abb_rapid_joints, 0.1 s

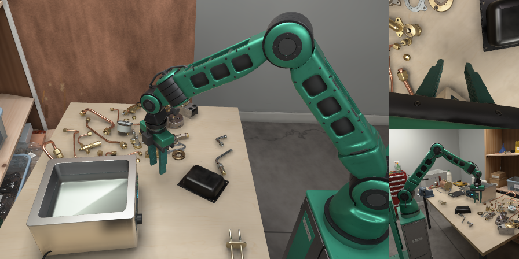R joints 24 37 8 94 7 49 -63, 863 -272 59, 0 0 -100, -64 77 0, 45. Camera 774 502 830, -3 -79 -62, -100 1 4
MoveAbsJ [24.2,36.6,8.0,93.7,6.6,49.2,-62.7], vmax, fine, tool0;
g_MoveTo 45.1;

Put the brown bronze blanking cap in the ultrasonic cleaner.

MoveAbsJ [24.3,37.1,7.7,92.4,5.1,50.4,-65.5], vmax, fine, tool0;
